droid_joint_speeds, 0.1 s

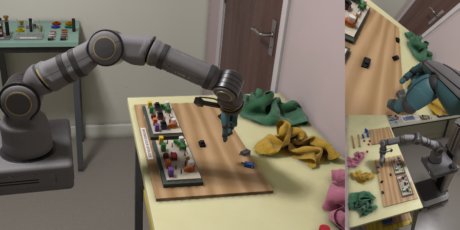R joints 8 52 -20 59 56 70 -93, 611 -74 89, -1 0 -100, 59 81 0, 24, tips 13 14 104, 13 65 105, 5 36 62. Torso joints 507. Base. Camera 169 -1134 676, 23 88 -43, 97 -23 4

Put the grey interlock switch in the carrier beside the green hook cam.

[-0.03, 0.53, -0.09, -0.77, 0.01, -0.31, 0.88, 0.71, 0.000, 0.000, 0.000, 0.000, 0.000, 0.000, 0.000, 0.000, 0.000, 0.000, 0.000, 0.000, 0.00]
